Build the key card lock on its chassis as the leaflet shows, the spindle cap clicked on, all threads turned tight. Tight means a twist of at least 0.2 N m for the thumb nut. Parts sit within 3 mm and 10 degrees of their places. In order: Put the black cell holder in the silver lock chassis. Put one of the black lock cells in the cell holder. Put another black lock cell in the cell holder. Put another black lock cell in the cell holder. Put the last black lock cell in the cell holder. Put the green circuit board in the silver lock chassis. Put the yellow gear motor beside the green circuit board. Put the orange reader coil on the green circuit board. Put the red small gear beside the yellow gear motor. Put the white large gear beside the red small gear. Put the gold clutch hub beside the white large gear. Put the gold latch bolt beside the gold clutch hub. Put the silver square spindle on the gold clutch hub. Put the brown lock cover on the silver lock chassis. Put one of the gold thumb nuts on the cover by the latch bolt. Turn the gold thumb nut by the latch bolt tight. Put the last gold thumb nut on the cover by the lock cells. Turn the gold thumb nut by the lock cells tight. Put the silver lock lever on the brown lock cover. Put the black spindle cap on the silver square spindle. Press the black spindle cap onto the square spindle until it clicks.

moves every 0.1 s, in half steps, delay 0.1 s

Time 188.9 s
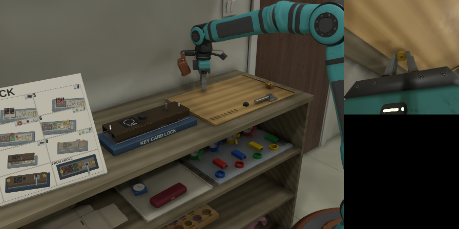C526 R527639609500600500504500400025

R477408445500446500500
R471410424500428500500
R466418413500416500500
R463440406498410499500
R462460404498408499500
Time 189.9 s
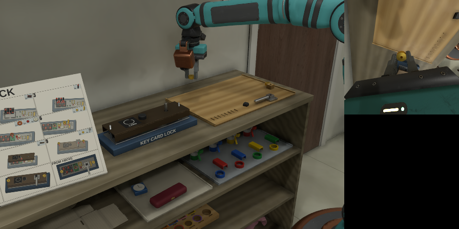C526 R512616572500600500597500474025

R464498405500408500500
R462500407498408500500
R466502410498410500500
R470510420498420499500
R475516433500434500500
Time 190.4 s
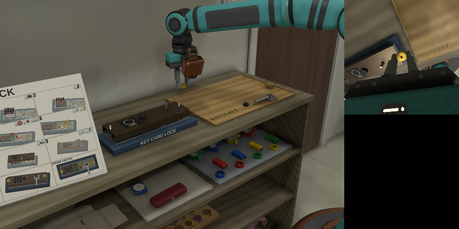C526 R503617551500600500589500546025

R484522453499454502500
R490524473499472502500
R496524486
R500520494500496500500
R501516499
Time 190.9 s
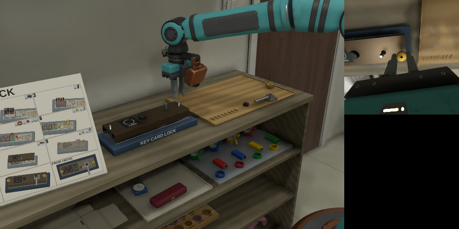C526 R500622542500600500572500569025

R503510500
R503506500
hold
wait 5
R503498503
hold
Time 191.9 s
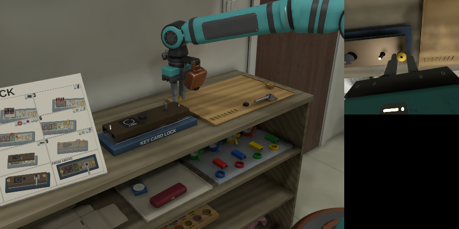C526 R500625542500600500572500569025

hold
hold
R503500497
R503502497
R503504497
R501504499
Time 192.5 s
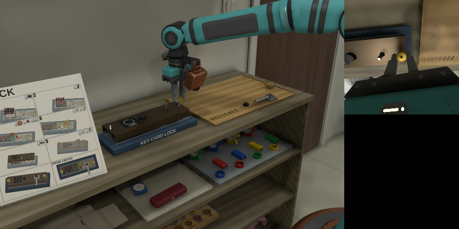C526 R500625542500600500572500569025

R501504499
R503504500
R503506500
R501510501
R500512500
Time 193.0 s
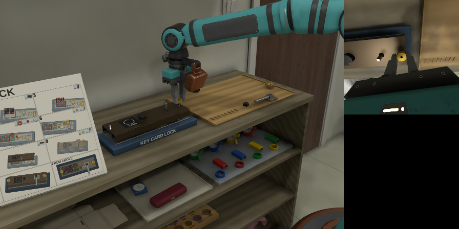C526 R500627542500600500572500569025

R501510499500508500500
R504504498500546500500
R503500500500590500500
R503500500500620500500
R502500501500628500500
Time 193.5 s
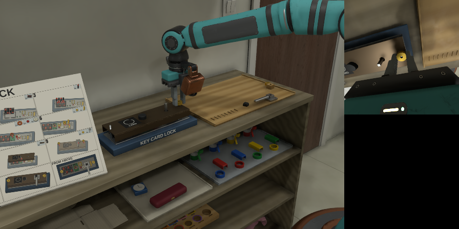C526 R500629542500600500588500548024

R502500501500630500500
R504500500500630500500
R504500500500630500500
R504500501500630500500
R504500500500630500500
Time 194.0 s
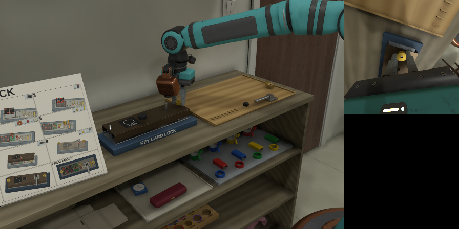C526 R500629542500600500587500450023

R506500500500630500500
R506500499500632500500
R504500500500632500500
R506500499500630498500
R506500498500630498500
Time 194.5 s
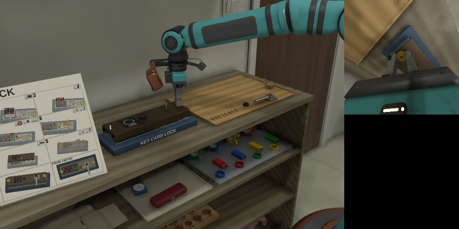C526 R500629543500600500500500400023

R506500499500630498500
R506500498500630500500
R506500498499630498500
R506500497499630499500
R504500498499632497500
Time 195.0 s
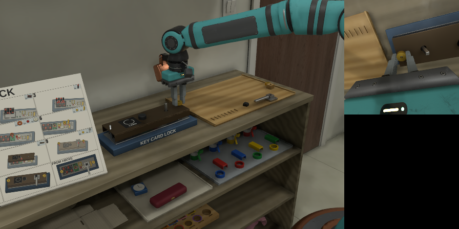C526 R500629543499600500414499449023

R505500498501630498500
R504500497500630500500
R504500498498630500500
R503500497498630499500
R503500496499630498500
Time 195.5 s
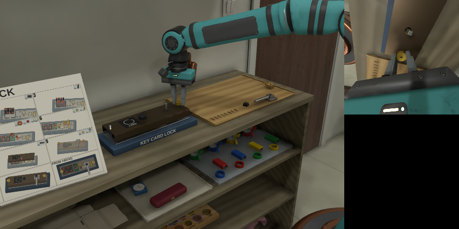C526 R500629543499600500412499548023

R503500497499630498500
R502500497498632499500
R501500498498630499500
R502500499498598500500
R502500498498552500500
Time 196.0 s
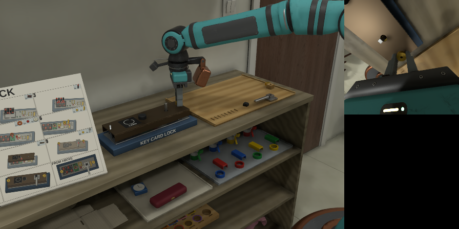C526 R500629543500600500497500600023

hold
hold
hold
R502498500500456500510
R502498500500412500509
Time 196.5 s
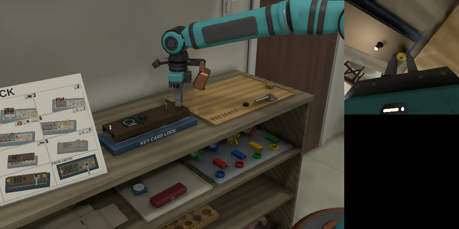C526 R500629542500600500520500598023

R502496498498380500500
R502496498498376500500
R502496499500374500500
R503498499500374500500
R503498500500374500500
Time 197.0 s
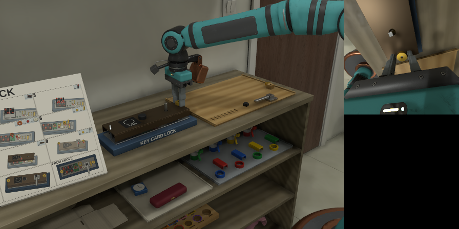C526 R500629542500600500440500580032

R503498500500376500500
R502498499501376502500
R502496499501376502500
R502496500500374502500
R502496500500374500500
